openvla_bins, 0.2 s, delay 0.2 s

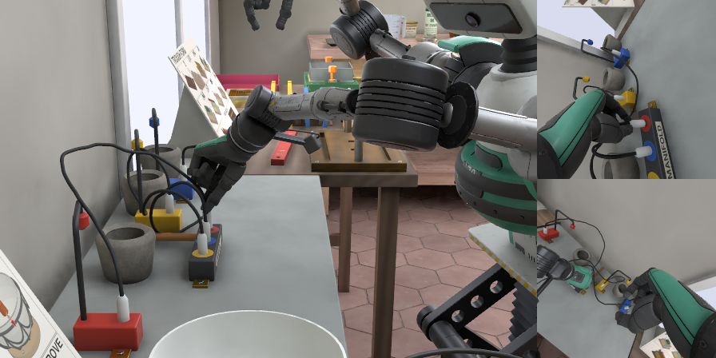R -1 -272 1248, 0 95 31, -98 5 -17, 16, tips 15 25 124, 16 68 126, 6 44 74, -10 41 66, -21 39 60. L -101 44 1218, -40 91 13, 37 29 -88, 0, tips 12 -42 124, 15 -60 126, 7 -44 70, -9 -41 62, -21 -40 56. Base. Camera 1343, -1 -95 -30

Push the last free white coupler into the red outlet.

128 128 128 128 128 128 41 128 128 128 128 128 128 128 128 128 128 128 128 128 128 128 128 128 128 128 128 128 0 128 128 128 128 128 128 128 128 128 128 128 128 128 128 128 128 128 128
